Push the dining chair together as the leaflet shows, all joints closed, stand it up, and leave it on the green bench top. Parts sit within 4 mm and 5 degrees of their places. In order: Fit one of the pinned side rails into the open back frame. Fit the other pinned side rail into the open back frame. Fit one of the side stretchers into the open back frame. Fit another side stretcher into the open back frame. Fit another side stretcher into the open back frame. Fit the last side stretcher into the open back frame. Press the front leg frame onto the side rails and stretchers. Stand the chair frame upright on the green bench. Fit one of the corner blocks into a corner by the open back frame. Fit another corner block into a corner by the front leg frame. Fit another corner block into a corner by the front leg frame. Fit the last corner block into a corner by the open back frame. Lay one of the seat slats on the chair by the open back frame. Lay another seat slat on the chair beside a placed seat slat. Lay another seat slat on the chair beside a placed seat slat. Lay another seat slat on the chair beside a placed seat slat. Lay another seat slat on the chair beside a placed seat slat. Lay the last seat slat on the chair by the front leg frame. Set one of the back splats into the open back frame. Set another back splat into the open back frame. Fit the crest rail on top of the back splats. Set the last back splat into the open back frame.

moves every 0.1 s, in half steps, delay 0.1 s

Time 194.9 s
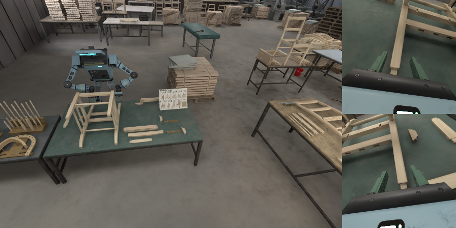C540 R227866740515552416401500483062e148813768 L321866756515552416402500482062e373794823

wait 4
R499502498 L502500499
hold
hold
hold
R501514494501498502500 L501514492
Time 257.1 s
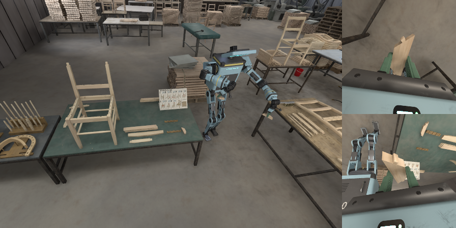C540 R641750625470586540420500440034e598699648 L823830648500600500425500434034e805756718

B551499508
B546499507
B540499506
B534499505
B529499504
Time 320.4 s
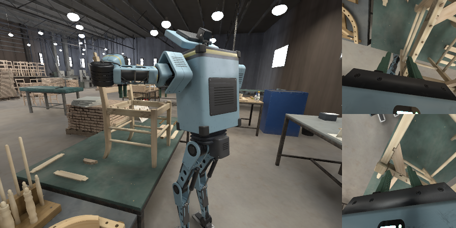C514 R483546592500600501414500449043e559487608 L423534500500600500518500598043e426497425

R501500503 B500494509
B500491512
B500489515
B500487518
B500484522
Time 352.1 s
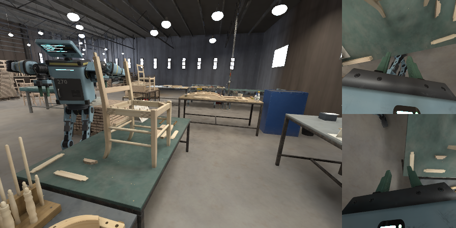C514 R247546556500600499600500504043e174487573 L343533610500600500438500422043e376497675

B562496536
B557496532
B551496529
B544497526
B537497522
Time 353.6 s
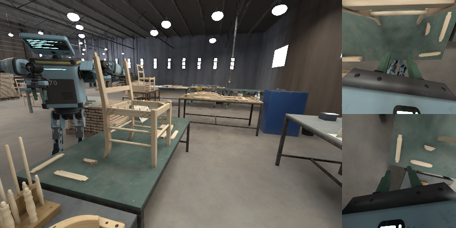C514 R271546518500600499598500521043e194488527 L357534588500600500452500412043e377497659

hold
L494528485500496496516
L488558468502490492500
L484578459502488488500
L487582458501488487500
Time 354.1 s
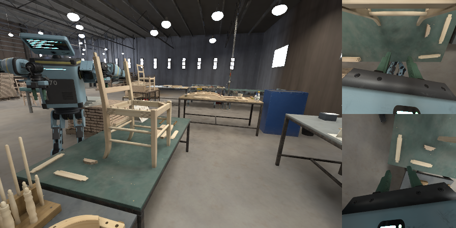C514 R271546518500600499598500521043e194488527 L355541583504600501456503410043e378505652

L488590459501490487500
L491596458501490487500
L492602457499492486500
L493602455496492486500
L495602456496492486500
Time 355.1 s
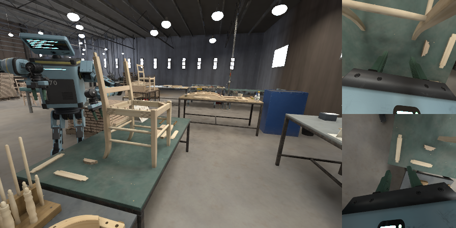C514 R271546518500600499598500521043e194487527 L352595561528596500472509404059e366538630

L507604458492496486500
L507604458492496486500
L509602459490498485500
L511600460490498485500
L512592461489498487500
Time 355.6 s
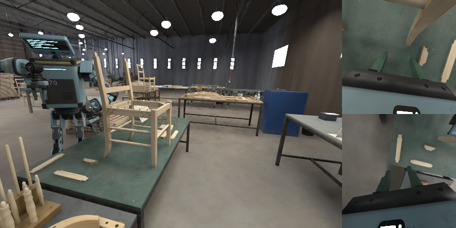C514 R271546518500600499598500521043e194487527 L354623550541591495476505403059e354551621

L514588462489498487500
L514578467491498491500
L513566473494500494500
L510536483
L505512496498500499500
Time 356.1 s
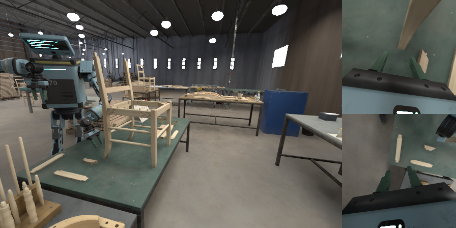C514 R271546518500600499598500521043e194488527 L356644541548587489478500403059e342558613

L503500499
hold
hold
B504495499
B512487497
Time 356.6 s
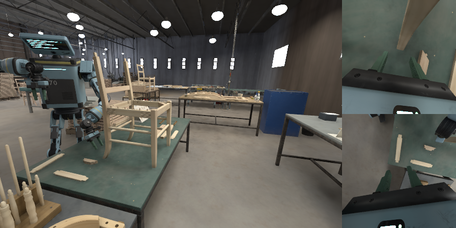C514 R271546518500600499598500521043e194488526 L357644541548587489478500403059e342558612

B520479495
B525474494
B526471494
B525473495
B521477496
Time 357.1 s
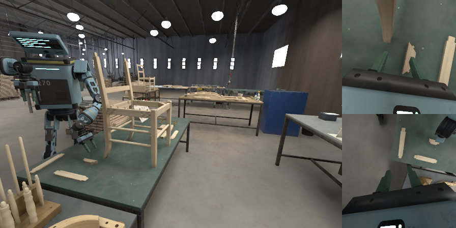C514 R260546502500600499598500519043e182488511 L346644523548587488476500403059e332558594

B514485497
hold
hold
hold
hold
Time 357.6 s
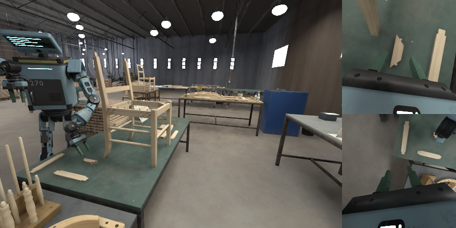C514 R256546497500600499598500519043e179488507 L342644517548587487475500403059e329558589

hold
hold
hold
hold
hold
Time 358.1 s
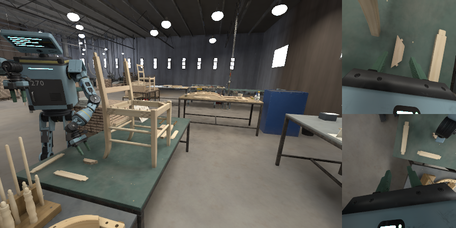C514 R256546497500600499598500519043e179487507 L342644517548587487475500403059e329558589

hold
L506520497
L512540495
L513548493
L514548492
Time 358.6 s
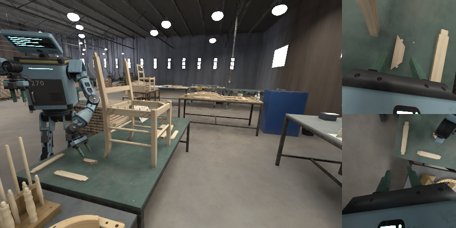C514 R256546497500600499598500519043e179488507 L344650516548587488475500403059e325559586

L512546495
L510544499
L508536498
L506526497
L504514497
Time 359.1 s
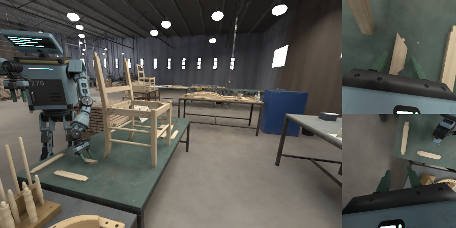C514 R256546497500600499598500519043e179487507 L347661515548587487475500403059e312561577

hold
hold
L502500501500500500460
L501500503500500500460
L499500502500500500460
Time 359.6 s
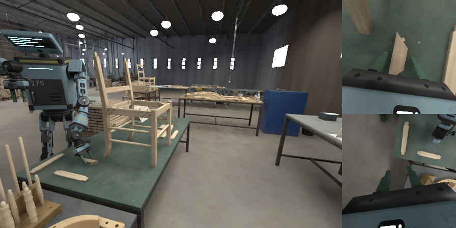C514 R256546497500600499598500519043e179487507 L347662515548587487475500403050e311561576

L500500500500500500460
L500500500500500500490
L500500500500500500490
L500500500500500500490
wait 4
R490526506500494500539 L501480498
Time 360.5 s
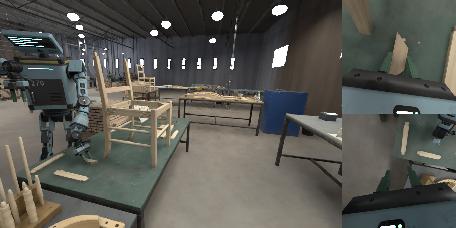C514 R256546497500600499598500519043e179488507 L347662515548587487475500403034e312561577

R480554512500488500500 L501458498
R475574516500486500500 L502440501
R474578518500486500500 L500426500
R471584518500484500500e475538495 L505412498
R470588517501482498500e474540497 L511404497500498500500
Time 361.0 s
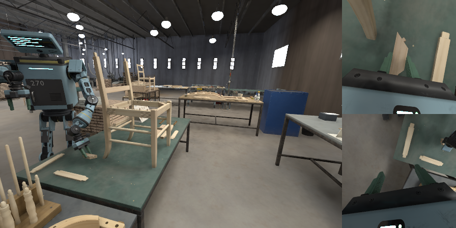C514 R249564501500600499595500531082e173497506 L347645515548587487475500403034e329557587

R469592519501482498500e476544498 L516394495501496498500
R469594519500484500500 L516392495502494497500
R469596519500484500500 L515388497503492495500
R470594517500484500500 L514386499503492495500
R471596518500482500500 L513386501502494497500
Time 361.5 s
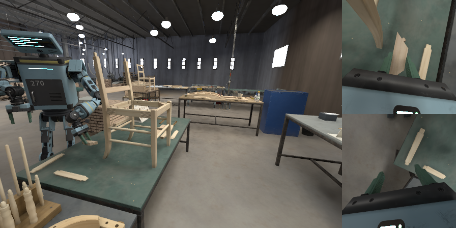C514 R241590506501600500589500546082e167510506 L351616514551585491480501402034e341548591

R471596518500482500500e492544510 L510388503502494497500
R471596518500484500500e492542510 L503388506
R472594517500484500500e493546512 L499386506501496498500
R471594518500484500500e495550513 L494388510
R472588517500484500500e497546514 L491386511
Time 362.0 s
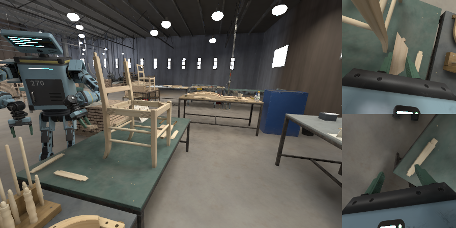C514 R234615511501600500580499560082e166523509 L352585516553584493484502401034e349538592

R475586516500484500500e500546516 L487392516
R477582517500484500500e502544517 L481392517e520456493
R479574513499486502500 L476392519499502502500e524442490
R482564513499488502500 L470394517499504502500e529420489
R489538508498492499500 L466400520500506504500e529400489
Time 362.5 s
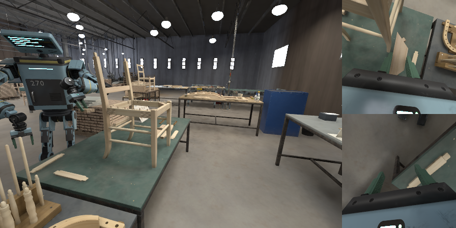C514 R228636515499600500572500570082e167534514 L346556521553585491482502402034e356524591

R496512503 L462402523500506504500e526392494
L459408521499506506500e518400496
L457416520499506506500e510410494
L458424518500506504500e504418493
L463434516e499426493
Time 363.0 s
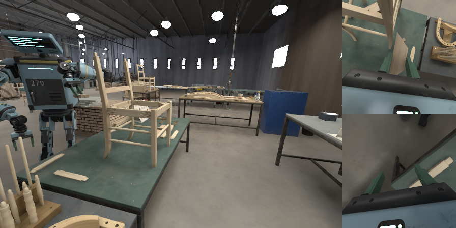C514 R227638516500600500571500571082e166535514 L335533527549586488476500403034e360499589

L477460508e497454494
L492488502
hold
hold
R500500500
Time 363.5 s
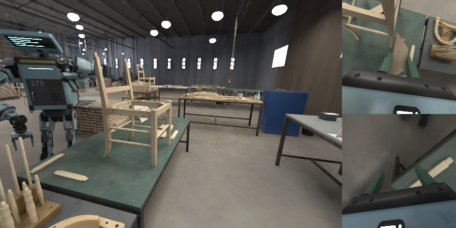C514 R227638515500600500571500571082e166535514 L332528528548587488475500403034e360493589

hold
B499501502
B497503508
B495506518
B492510528
B489513538
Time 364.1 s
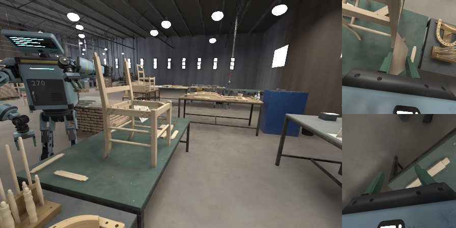C514 R233638518500600500567500574082e173535514 L338528536549587490480500402034e362493598

B486516546
B484519554
B482521560
B480522567
B478524572
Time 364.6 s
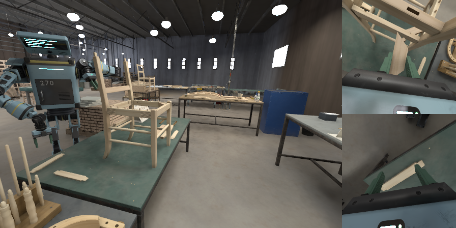C514 R258638534500600500550500586082e200535518 L357528573550587500501500400034e368493639

B476526576
B475527579
B475527582
B475527582
B475527582
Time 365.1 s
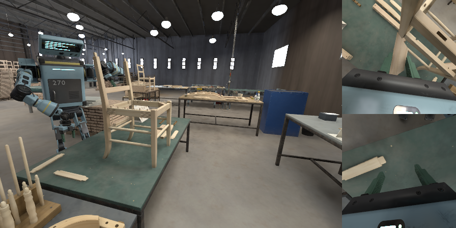C514 R287638565500600500523500597082e236535532 L370528632548587515530500405034e361493697

B475527580
B477525576
B478524573
B479523568
B481522563
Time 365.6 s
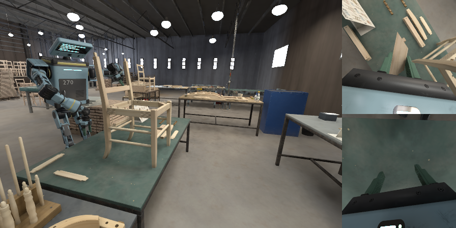C514 R305638601500600500495500600082e265535556 L366528688542587528555500417034e339493749

B483519556
B486516549
B488513539
B491511531
B494508521
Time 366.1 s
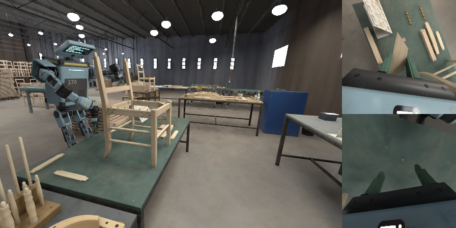C514 R310638625500600500478500598082e279535573 L356528721536587534569500427034e319493776

B497504512
B499502506
B502503508
B505506516
B508509527
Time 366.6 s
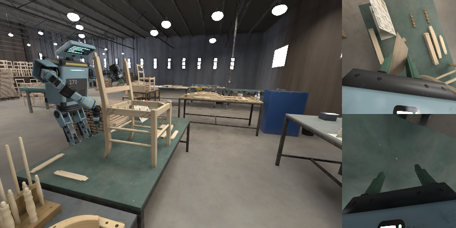C514 R313638631500600500474500596082e284535578 L354527728535586536572500431034e315493782

B510513536
B513517545
L500500500 B515520553
B516522561
B517524567
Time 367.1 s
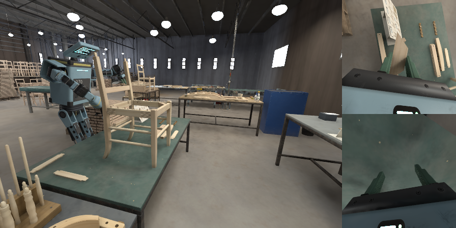C514 R328638654500600500457500590082e308535596 L351528757528587541583500444034e303493803

B519526572
B520528575
B521529579
B521530581
B521530582
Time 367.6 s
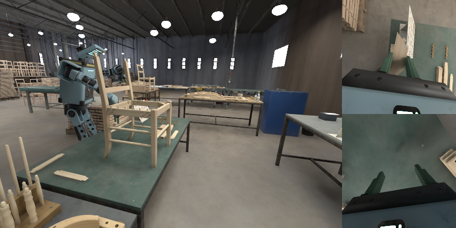C514 R342638695500600500433500574082e340535634 L335528801515587548595500470034e277493831

B521530581
B521529579
B521528577
B520527573
B518525569
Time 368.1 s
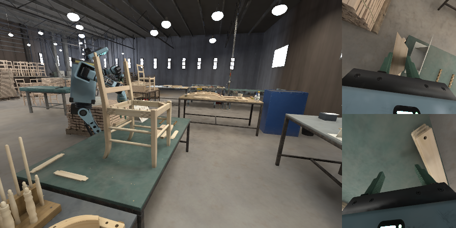C514 R345638740500600500415500552082e360535681 L307528839501587550600500499034e242493851

B516523563
B515520556
B513518549
B511514540
B509511531
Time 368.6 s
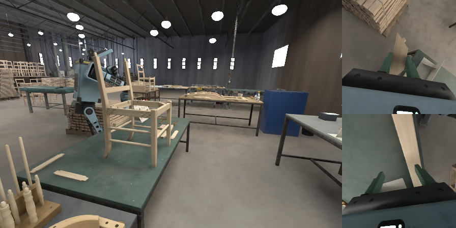C514 R338638770500600500406500534082e365535716 L282528860491587549598500519034e216493858

B506507521
B503504512
hold
hold
hold
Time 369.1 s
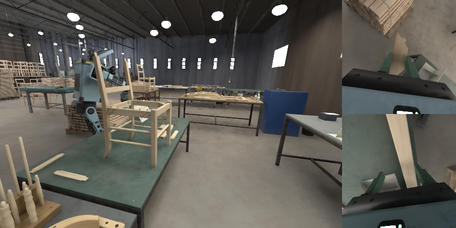C514 R336638776500600500405500530082e365535723 L276528863489587549597500523034e210493859

hold
hold
R487490499503494499500
R473484503504490500500
R468496517500494500500
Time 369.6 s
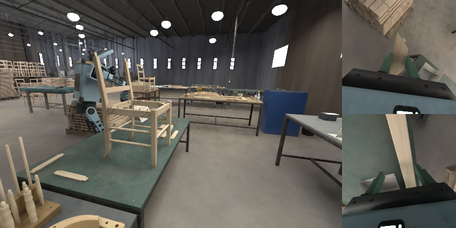C514 R334636776500600502403500526082e366534723 L276528863489587549597500523034e210493859

R471512527
R481512522497500501500
hold
hold
hold
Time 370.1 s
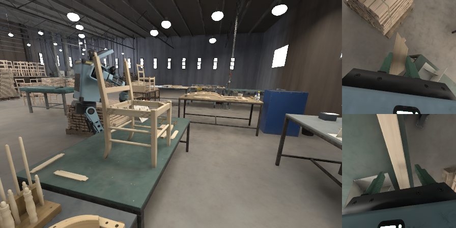C514 R330638780500600500403500526082e362536727 L276528863489587549597500523034e210493859

R502522497
R502544497498500499500
R500554496
R499552497e473528508
R500550496
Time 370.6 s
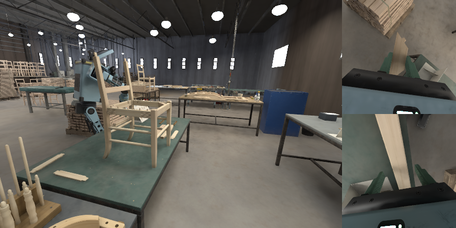C514 R330648779500600499403500526082e357542728 L276528863488587549597500523034e210493859

R499546497500500500500
R502538501
R499530502
R500516500
hold
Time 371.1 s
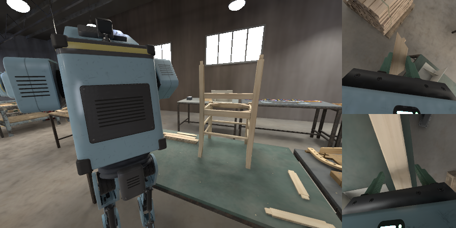C515 R394668486501600500453500412082e448559495 L299538453450587500500500600034e288504388

hold
R500500500500500500460
R500500500500500500460
R500500500500500500460
R500500500500500500460
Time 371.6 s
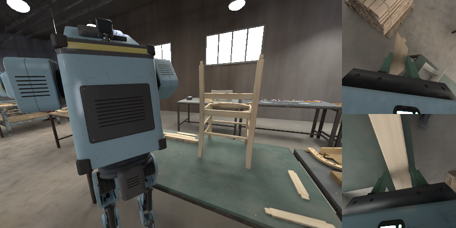C515 R394668486501600500453500412052e448559495 L299538453450587500500500600034e288504388

R500500500500500500490
R500500500500500500490
R500500500500500500490
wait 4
R500478500
R500454500
R499432502e509454540
R501422498
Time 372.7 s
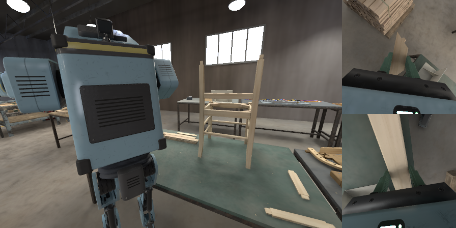C515 R394662486500600500453500412052e450554500 L299538453450587500500500600034e288504388

R496410499
R490402497498500499500
R488394499496500501500e512438539
R490390499493498504500e518434538
R496390501490498507500e530436535
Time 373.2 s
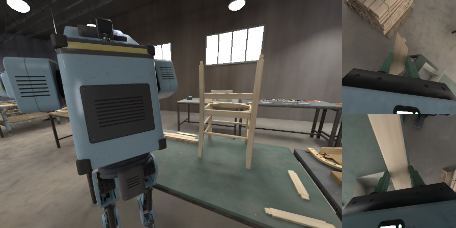C515 R392636486500600498453498412052e454538511 L299539453450587500500500600034e288504388

R500388506489498509500e538436534
R507390510490496507500e544438529
R513392514492496506500e547440526
R517390519494498507500e552438523
R525394522492498506500e557442518
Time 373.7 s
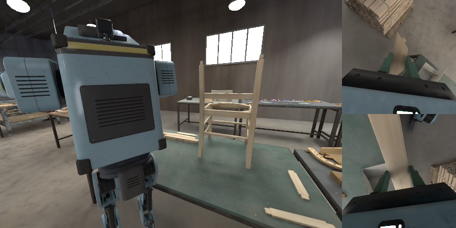C515 R394606489493599490456488411052e467521519 L299538453450587500500500600034e288504388

R530396525e563444514
R536400529495500503500e564446510
R542404535497500503500e569448505
R547408538498498501500e571452499
R550410543e570454495
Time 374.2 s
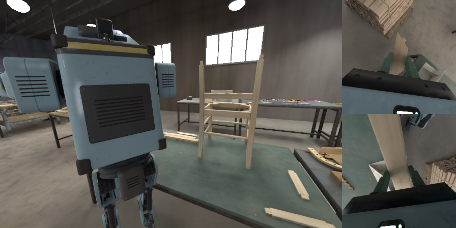C515 R403580497489598486457482411052e485507521 L299539453450587500500500600034e288504388

R554414544e569458490
R559422548502502499500e568464488
R562422553505502497500e567466484
R567430556505502495500e561472482
R568432561506502493500e555474480
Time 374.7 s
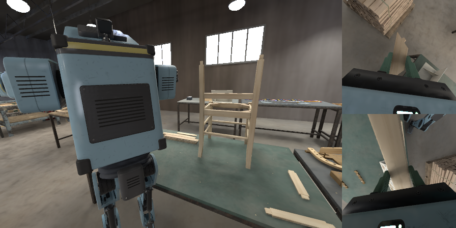C515 R419558509490599487457484411052e503497517 L299538453450587500500500600034e288504388

R568442561508504492500e549480481
R567444565511504491500e543482481
R566452567514504487500e534484483
R564460568514504487500e529488485
R557470564510504493500e527494487
